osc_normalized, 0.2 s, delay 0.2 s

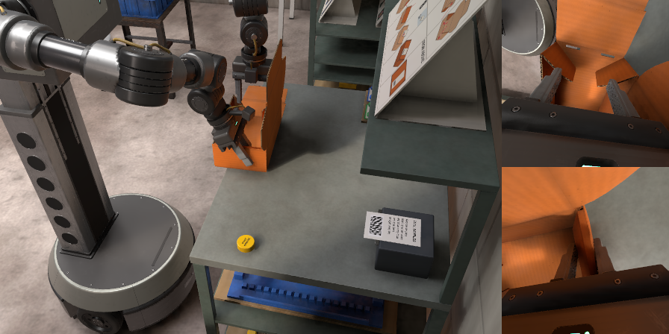R 570 -105 857, 47 2 -88, 4 -100 0, 27. L 537 84 903, -2 -7 -100, 100 3 -2, 74. Base. Camera 858 -1053 1725, -21 71 -67, 97 25 -4

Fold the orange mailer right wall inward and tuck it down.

[-0.003, -0.025, 0.009, -0.006, -0.003, 0.000, 0.79, 0.000, 0.000, 0.000, 0.000, 0.000, 0.000, -0.35, 0.000, 0.000, 0.000]
